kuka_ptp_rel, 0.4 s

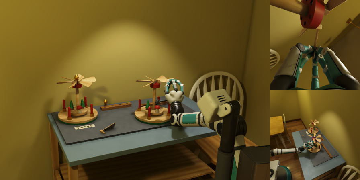R joints -12 15 99 17 -63 19, 766 90 240, 80 -9 59, -53 -56 64, 8, tips 0 -16 145, 8 -3 147, -1 4 148, -9 14 143, -11 -5 146. Torso joints 205. Base. Camera -850 666 772, 92 -21 -33, -21 -98 2

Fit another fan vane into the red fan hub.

PTP_REL {A1 8.76, A2 4.77, A3 -6.57, A4 -26.69, A5 2.18, A6 30.58}
GRIP(12.5)
